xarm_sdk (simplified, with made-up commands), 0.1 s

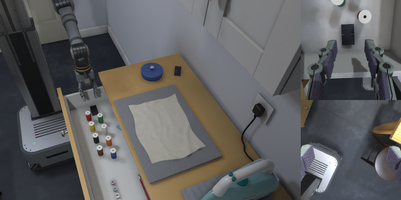R 487 -200 1020, 32 19 -93, 42 -91 -4, 106. L 405 263 813, 19 0 -98, -3 -100 0, 44. Camera 1310 167 1739, -62 28 -74, 38 92 3
right.set_servo_cartesian([487.4, -200.1, 1020.3, -177.6, -21.6, 23.9])
right.set_gripper_position(850)
left.set_servo_cartesian([405.2, 262.6, 812.6, -179.7, -11.2, -1.5])
left.set_gripper_position(352)

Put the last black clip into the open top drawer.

right.set_servo_cartesian([487.6, -200.3, 1020.2, -177.6, -21.7, 23.9])
left.set_servo_cartesian([418.9, 276.0, 865.8, -180.0, -10.1, -5.0])
